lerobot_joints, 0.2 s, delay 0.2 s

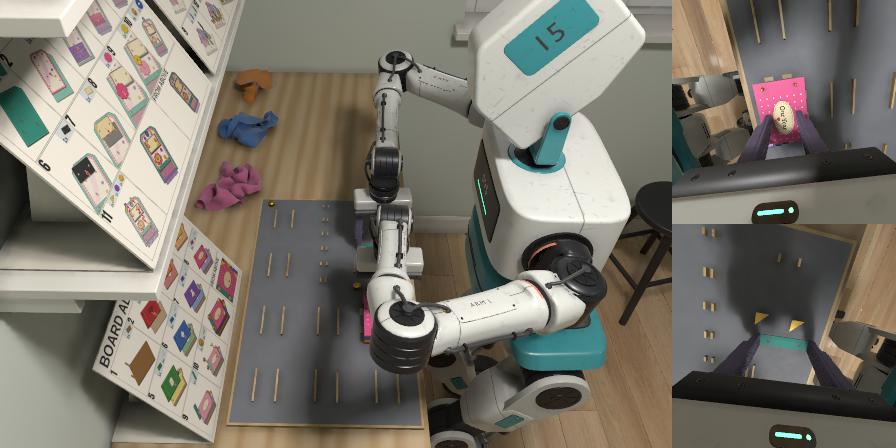R joints 90 42 -100 129 83 -82 -7, 327 -139 821, 0 0 -100, -100 -7 0, 87. L joints 101 28 -104 124 93 -77 6, 323 74 855, 0 0 -100, 100 0 0, 45. Torso joints 305. Base. Camera 417 828 1863, 1 -70 -71, -100 -2 1
{"right_j1.pos": 89.6, "right_j2.pos": 42.2, "right_j3.pos": -100.3, "right_j4.pos": 129.0, "right_j5.pos": 82.9, "right_j6.pos": -82.0, "right_j7.pos": -6.5, "right_grip.pos": 68, "left_j1.pos": 100.9, "left_j2.pos": 27.5, "left_j3.pos": -103.9, "left_j4.pos": 124.3, "left_j5.pos": 93.2, "left_j6.pos": -77.4, "left_j7.pos": 5.5, "left_grip.pos": 35, "t1.pos": 305.0, "forward.pos": 0.0, "left.pos": 0.0, "turn_left.pos": 0.0}

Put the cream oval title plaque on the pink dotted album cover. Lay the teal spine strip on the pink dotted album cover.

{"right_j1.pos": 89.6, "right_j2.pos": 42.2, "right_j3.pos": -100.3, "right_j4.pos": 129.0, "right_j5.pos": 83.0, "right_j6.pos": -82.0, "right_j7.pos": -6.5, "right_grip.pos": 61, "left_j1.pos": 101.7, "left_j2.pos": 27.7, "left_j3.pos": -102.9, "left_j4.pos": 124.4, "left_j5.pos": 94.5, "left_j6.pos": -78.1, "left_j7.pos": 5.2, "left_grip.pos": 35, "t1.pos": 305.0, "forward.pos": 0.0, "left.pos": 0.0, "turn_left.pos": 0.0}
